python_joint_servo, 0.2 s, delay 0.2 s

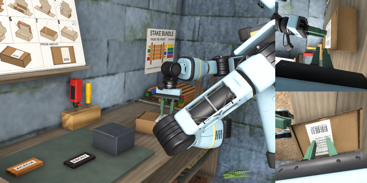R joints 94 12 -83 81 77 -86 -38, 496 5 88, -4 10 -99, 96 28 -1, 32. L joints 64 33 -104 127 -48 -88 -1, 406 59 103, 97 -22 -12, -9 11 -99, 10. Torso joints 456. Base. Camera -93 1075 466, 56 -79 -23, -81 -59 6
right.servo_j([1.635, 0.206, -1.453, 1.421, 1.352, -1.503, -0.661])
right.gripper.move(0.032)
left.servo_j([1.119, 0.573, -1.807, 2.209, -0.838, -1.528, -0.017])
left.gripper.move(0.010)
torso.move(0.456)
base.move(0.000, 0.000, 0.000)

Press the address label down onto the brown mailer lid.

right.servo_j([1.626, 0.163, -1.485, 1.382, 1.345, -1.470, -0.650])
left.servo_j([1.118, 0.573, -1.806, 2.209, -0.839, -1.528, -0.017])
